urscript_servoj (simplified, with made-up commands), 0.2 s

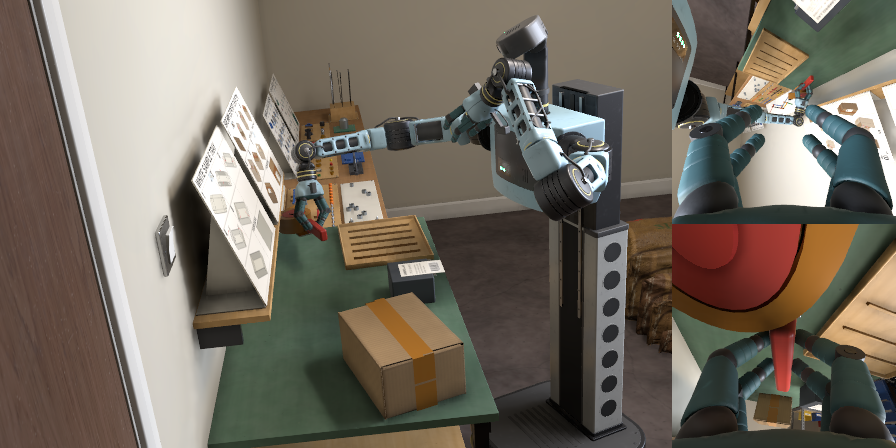R joints 69 59 -64 59 -80 86 -6, 554 -419 907, 11 38 -92, -99 -1 -12, 16, tips 19 -16 131, 19 16 130, -19 14 129, -19 -17 131. L joints 91 44 -35 130 114 -85 -68, 294 31 1246, 20 -72 -67, 96 27 0, 44, tips 19 30 131, 19 -31 131, -19 -30 131, -19 30 131. Torso joints 672. Base. Camera 1200 1636 1756, -31 -88 -37, -92 37 -11
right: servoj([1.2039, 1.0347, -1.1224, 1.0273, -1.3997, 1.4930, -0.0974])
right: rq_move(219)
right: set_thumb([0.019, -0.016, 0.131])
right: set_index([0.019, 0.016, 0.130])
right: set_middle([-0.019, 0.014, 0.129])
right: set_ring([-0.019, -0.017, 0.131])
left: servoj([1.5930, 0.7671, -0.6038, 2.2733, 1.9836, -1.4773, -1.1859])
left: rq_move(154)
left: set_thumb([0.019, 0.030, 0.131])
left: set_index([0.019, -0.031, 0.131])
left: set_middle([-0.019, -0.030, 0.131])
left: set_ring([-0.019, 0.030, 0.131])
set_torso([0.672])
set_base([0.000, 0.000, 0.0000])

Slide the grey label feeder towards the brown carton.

right: servoj([1.1588, 0.9985, -1.1436, 1.0119, -1.4317, 1.4201, -0.1108])
right: rq_move(253)
right: set_thumb([0.019, 0.003, 0.122])
right: set_index([0.019, -0.013, 0.114])
right: set_middle([-0.019, -0.013, 0.115])
right: set_ring([-0.019, 0.015, 0.112])
left: rq_move(155)
left: set_index([0.019, -0.030, 0.131])
